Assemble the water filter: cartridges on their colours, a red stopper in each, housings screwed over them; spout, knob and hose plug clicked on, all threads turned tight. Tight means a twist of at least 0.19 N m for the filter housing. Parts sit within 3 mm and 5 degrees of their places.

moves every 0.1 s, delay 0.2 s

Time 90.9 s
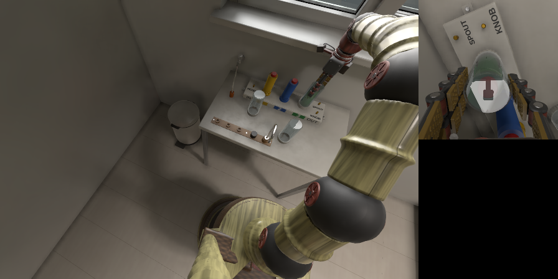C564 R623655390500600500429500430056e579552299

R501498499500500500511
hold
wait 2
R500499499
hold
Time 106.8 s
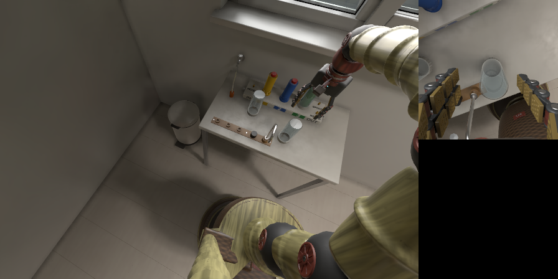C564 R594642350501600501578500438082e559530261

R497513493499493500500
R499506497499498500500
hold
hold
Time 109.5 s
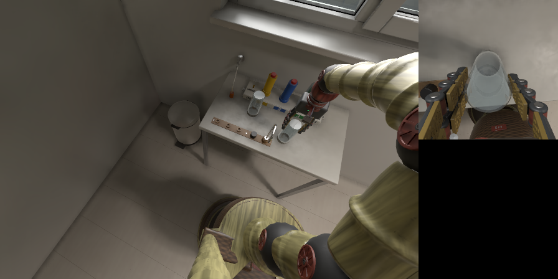C564 R592664346500600500588500452057e561534266

R500492499
R501482500
R502466505
R502453511
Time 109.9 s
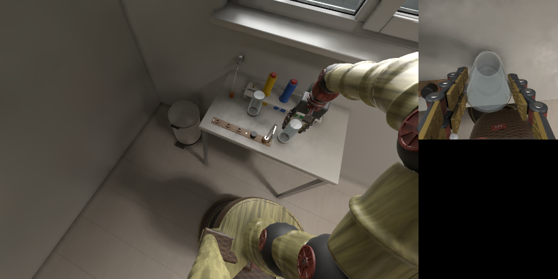C564 R592662346500600500588500452056e561534266

R504444522
R505443532500499500500
R507447542
R507453549500499500500
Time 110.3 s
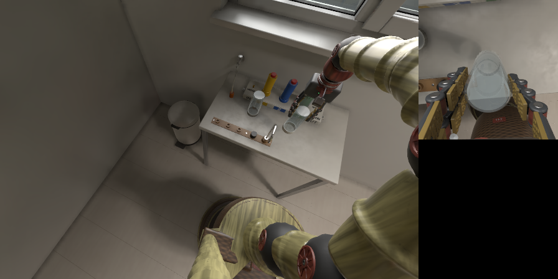C564 R593643353500600500588500452056e559531263

R508458553500499500500
R509462556
R509466558501499500500
R509471558501498500500
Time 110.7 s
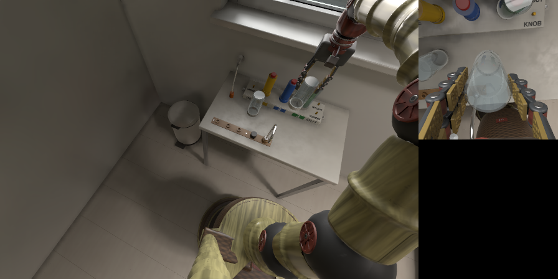C564 R597623375500600499589500453056e563534278

R508481552
R507492543501499500500
R504503527
R502509513
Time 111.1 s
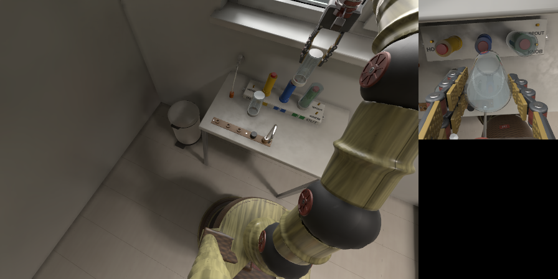C564 R600615395500600499589500455056e567541293

R501507503
hold
hold
hold
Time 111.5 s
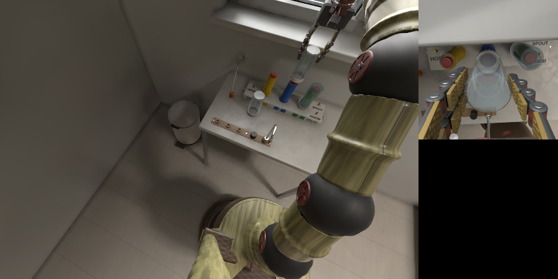C564 R600618400500600500589500455056e569546299

hold
hold
R500505498500499500500
R501512497500497500500
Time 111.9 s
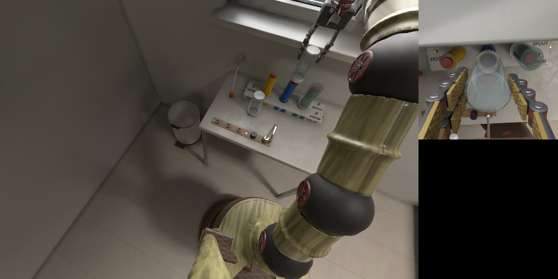C564 R600618401500600500589500455056e569546300

R501519498500491500500
R501520498500484500500
R500520498500473500500
R500518498500463500500
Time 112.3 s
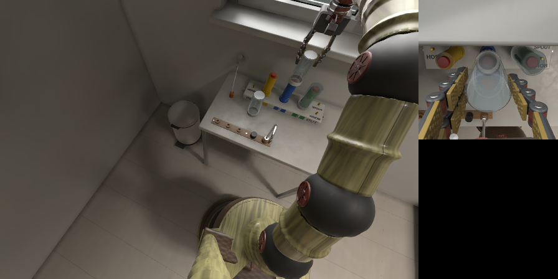C564 R601625400500600500594500467056e569547300

R500517499500458500500
R500518499500456500500
R500519498500456500500
R500518498500456500500
